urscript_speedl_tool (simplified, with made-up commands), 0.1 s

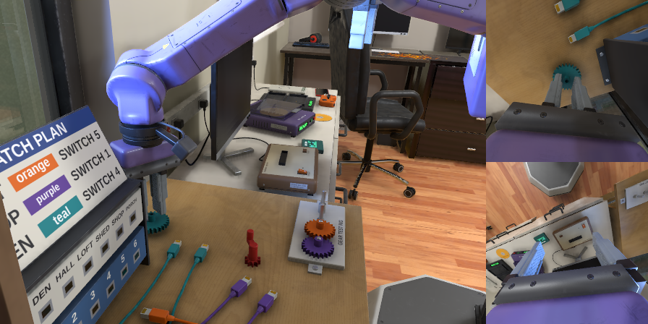R 260 102 883, 0 100 0, -43 0 -90, 94. L -143 343 558, 1 100 0, -74 0 -67, 23. Camera 1080, 1 41 91, 100 -3 0

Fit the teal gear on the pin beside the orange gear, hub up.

right: speedl(in_tool([0.000, 0.000, 0.000, 0.00, 0.00, 0.00]), a=5)
right: rq_move(0)
left: speedl(in_tool([-0.001, 0.000, 0.011, 0.00, 0.00, 0.00]), a=5)
left: rq_move(193)
